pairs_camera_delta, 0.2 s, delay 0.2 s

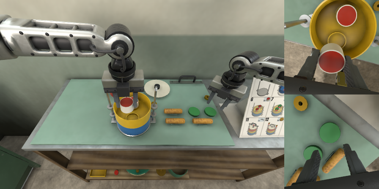R 324 42 546, 0 69 72, 77 46 -45, 45. L -52 30 423, -1 70 71, 100 -3 4, 46. Base. Head 0 46. Camera 518, 0 -69 -72

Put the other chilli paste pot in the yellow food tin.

R: position x=+0 y=+0 z=+0 | L: position x=+13 y=+0 z=+9 rotation rx=+0.5 ry=+1.9 rz=+1.7 grip=-3 | base forward=+0 left=+0 turn_left=+0.0
